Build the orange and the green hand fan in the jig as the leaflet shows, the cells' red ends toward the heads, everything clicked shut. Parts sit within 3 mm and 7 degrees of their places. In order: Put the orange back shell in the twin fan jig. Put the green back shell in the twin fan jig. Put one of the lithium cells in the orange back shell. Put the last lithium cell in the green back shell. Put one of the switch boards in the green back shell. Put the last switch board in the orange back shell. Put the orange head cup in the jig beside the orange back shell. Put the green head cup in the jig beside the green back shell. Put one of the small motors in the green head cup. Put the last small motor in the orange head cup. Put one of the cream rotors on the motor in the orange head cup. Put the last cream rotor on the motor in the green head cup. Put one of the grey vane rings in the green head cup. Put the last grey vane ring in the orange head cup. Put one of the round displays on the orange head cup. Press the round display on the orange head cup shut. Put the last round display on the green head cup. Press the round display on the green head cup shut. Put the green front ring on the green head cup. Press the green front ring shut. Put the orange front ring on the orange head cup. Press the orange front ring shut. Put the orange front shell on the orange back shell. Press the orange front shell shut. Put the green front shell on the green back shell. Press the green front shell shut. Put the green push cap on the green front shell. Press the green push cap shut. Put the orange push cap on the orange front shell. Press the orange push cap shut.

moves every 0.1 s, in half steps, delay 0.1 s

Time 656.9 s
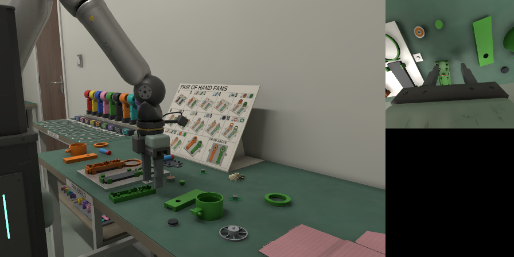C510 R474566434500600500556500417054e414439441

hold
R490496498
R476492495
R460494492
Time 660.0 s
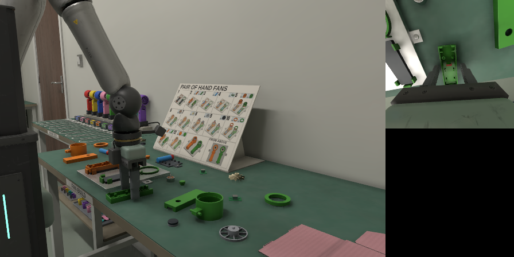C510 R459572431500600500556500417054e410438439

R500500500500500500460
R500500500500500500460
R500500500500500500460
R500500500500500500490
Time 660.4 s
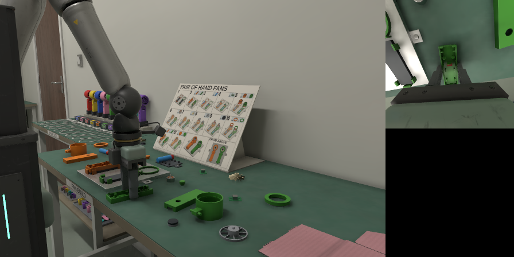C510 R459572431500600500556500417037e411438439

R500500500500500500490
R500500500500500500490
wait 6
R500488500
R498476502
R491468518500498500500
R484464537500496502500
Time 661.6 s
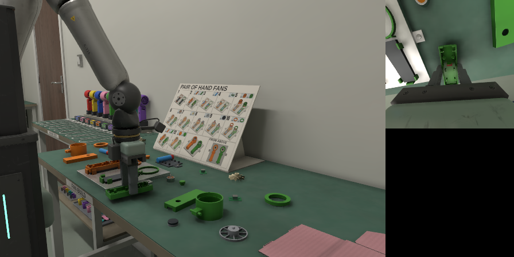C510 R459569432500600500556500417037e408436439

R475464561500492500500
R466466582500490500500
R462472588500488500500
R466480580500490500500
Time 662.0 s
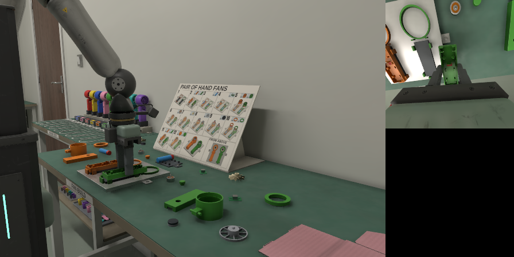C510 R453561447500600499561499421037e397433440

R473494563502492502500
R480508545
R491516522500498500500
R498516508
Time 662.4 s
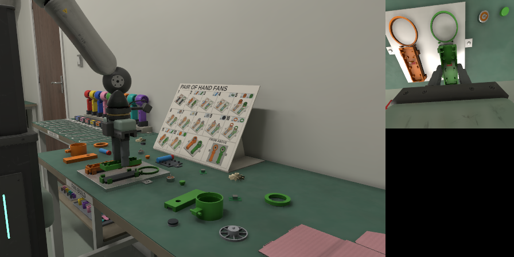C510 R448561459500600500565500424037e393432441

R500510502
R500506500
hold
hold
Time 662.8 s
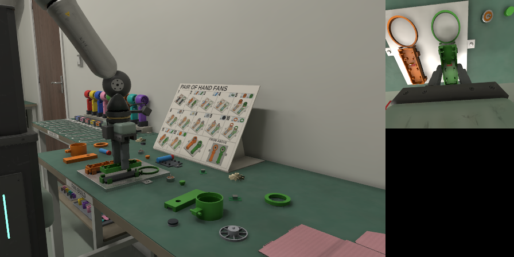C510 R448563460500600500565500424037e394433443

hold
R500506500
R500512500
R500516500
R500516500
